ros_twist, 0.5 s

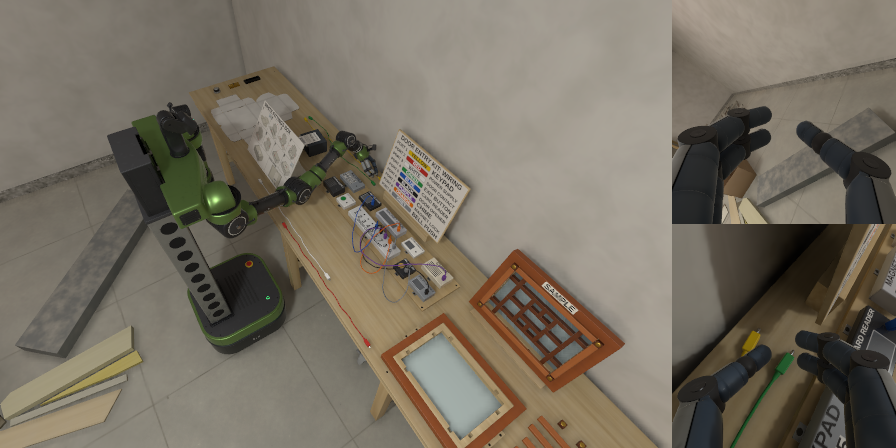R 846 -125 71, 24 -66 -71, -77 -58 28, 22, tips 0 -20 146, 12 19 146, -12 19 147. L 14 767 137, -77 59 -25, 55 42 -72, 22, tips 0 20 145, 12 -20 147, -12 -19 147. Base. Camera -29 -1162 1360, 33 52 -79, 85 -53 0

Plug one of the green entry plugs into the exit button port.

right_twist: {linear: {x: -0.008, y: 0.000, z: -0.079}, angular: {x: 0.00, y: -0.01, z: 0.06}}
right_gripper: {position: 0.021}
right_thumb: {thumb_x: 0.000, thumb_y: 0.000, thumb_z: 0.000}
right_index: {index_x: 0.000, index_y: 0.000, index_z: 0.000}
right_middle: {middle_x: 0.000, middle_y: 0.000, middle_z: 0.000}
left_twist: {linear: {x: 0.000, y: 0.000, z: 0.000}, angular: {x: 0.00, y: 0.00, z: 0.00}}
left_gripper: {position: 0.022}
left_thumb: {thumb_x: 0.000, thumb_y: 0.000, thumb_z: 0.000}
left_index: {index_x: 0.000, index_y: 0.000, index_z: 0.000}
left_middle: {middle_x: 0.000, middle_y: 0.000, middle_z: 0.000}
cmd_vel: {linear: {x: 0.000, y: 0.000}, angular: {z: 0.000}}
